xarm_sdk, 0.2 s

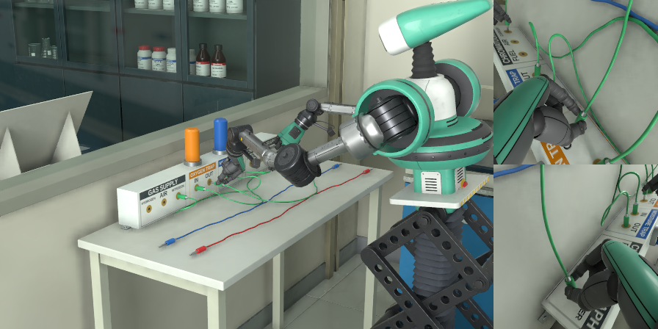R 695 -344 836, 65 -24 -72, -2 94 -34, 1, tips 15 35 124, 16 59 126, 7 45 64, -10 43 57, -21 42 52. L 692 47 838, 61 27 -75, -1 94 33, 1, tips 16 -37 124, 16 -61 125, 7 -45 63, -11 -43 57, -22 -42 52. Base. Camera -616 1866 1574, 53 -80 -29, -83 -55 0
right.set_servo_cartesian([694.8, -344.1, 836.2, -154.6, 37.5, -162.4])
right.set_gripper_position(12)
right.move_thumb(15.3, 35.4, 124.3)
right.move_index(15.6, 58.5, 126.2)
right.move_middle(6.5, 45.0, 63.6)
right.move_ring(-10.3, 42.5, 57.1)
right.move_little(-21.4, 41.8, 51.9)
left.set_servo_cartesian([692.2, 46.8, 837.9, 156.1, 35.4, 166.0])
left.set_gripper_position(9)
left.move_thumb(15.6, -36.6, 123.9)
left.move_index(15.6, -60.6, 125.0)
left.move_middle(6.8, -44.7, 63.2)
left.move_ring(-10.6, -43.1, 56.7)
left.move_little(-21.9, -41.7, 51.7)
base.move(0.0, 0.0, 0.0)

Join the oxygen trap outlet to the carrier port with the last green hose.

right.set_servo_cartesian([695.4, -344.3, 836.0, -154.6, 37.5, -162.4])
right.set_gripper_position(0)
right.move_thumb(16.3, 46.5, 120.9)
right.move_index(17.2, 46.7, 122.2)
right.move_middle(6.4, 44.9, 63.0)
right.move_ring(-10.4, 42.6, 57.0)
right.move_little(-20.9, 41.8, 52.0)
left.set_servo_cartesian([693.2, 47.0, 838.2, 156.0, 35.4, 165.9])
left.set_gripper_position(0)
left.move_thumb(15.8, -43.7, 121.7)
left.move_index(17.0, -52.9, 122.8)
left.move_middle(6.8, -44.8, 63.5)
left.move_ring(-10.7, -43.2, 56.7)
left.move_little(-21.5, -41.7, 51.7)
